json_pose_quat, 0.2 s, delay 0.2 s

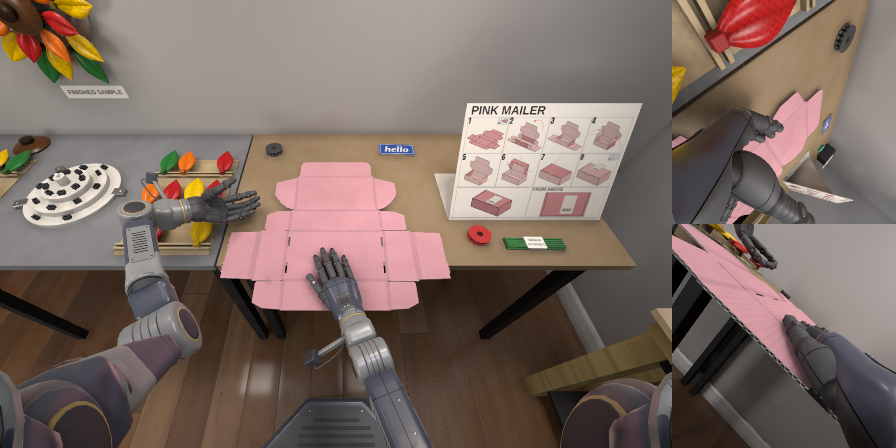R 421 14 745, 50 13 -86, 80 31 51, 29, tips 56 104 74, 27 142 99, 4 153 102, -18 145 97, -39 120 88. L 627 237 908, 31 -90 31, -44 16 89, 96, tips 15 12 123, 21 -106 124, 4 -107 125, -13 -107 122, -28 -104 102. Base. Head 0 52. Camera 107 1 1432, 61 0 -79, 0 -100 0
{"right": {"position": [0.421, 0.014, 0.745], "rotation": [0.172, 0.550, 0.792, 0.203], "gripper": 0.029, "thumb": [0.056, 0.104, 0.074], "index": [0.027, 0.142, 0.099], "middle": [0.004, 0.153, 0.102], "ring": [-0.018, 0.145, 0.097], "little": [-0.039, 0.120, 0.088]}, "left": {"position": [0.627, 0.237, 0.908], "rotation": [0.760, 0.587, -0.012, 0.278], "gripper": 0.096, "thumb": [0.015, 0.012, 0.123], "index": [0.021, -0.106, 0.124], "middle": [0.004, -0.107, 0.125], "ring": [-0.013, -0.107, 0.122], "little": [-0.028, -0.104, 0.102]}, "base": [0.000, 0.000, 0.000], "head": [0.001, 0.909]}

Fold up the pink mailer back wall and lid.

{"right": {"position": [0.438, 0.015, 0.735], "rotation": [0.273, 0.521, 0.763, 0.269], "thumb": [0.055, 0.105, 0.074], "index": [0.028, 0.144, 0.094], "middle": [0.005, 0.153, 0.102], "ring": [-0.018, 0.145, 0.098], "little": [-0.040, 0.122, 0.085]}, "left": {"middle": [0.004, -0.106, 0.125]}}
